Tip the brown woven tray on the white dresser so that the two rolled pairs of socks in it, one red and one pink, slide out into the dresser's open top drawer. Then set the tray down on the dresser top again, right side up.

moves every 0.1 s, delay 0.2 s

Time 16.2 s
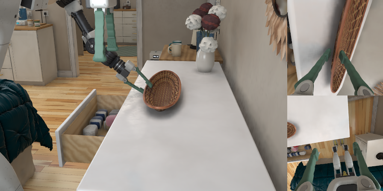C520 R473545451500600500487500401124e445437387 L503621605576564491563423492030e406506620

L471466504501501506500
L477462503501501511500e515432486
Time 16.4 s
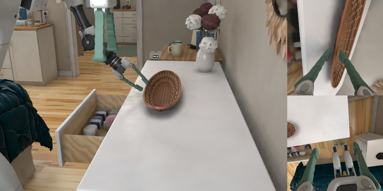C520 R473545451500600500487500401124e445437387 L497616605576565491564424492030e409499620

L483460502501500514500e507433482
L488462502502500514500
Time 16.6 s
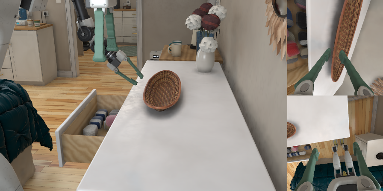C520 R473545451500600500487500401124e445437387 L491608606572569491569428491030e414486618

L492472502501500511500
L497486501500500506500
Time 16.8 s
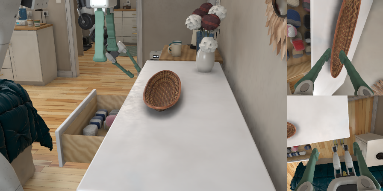C520 R473545451500600500487500401124e445437387 L487599606564576492576435491030e415471614

hold
hold
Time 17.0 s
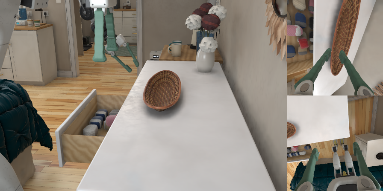C520 R473545451500600500487500401124e445437387 L486594607559580493580441490030e417460610

L500500500
hold
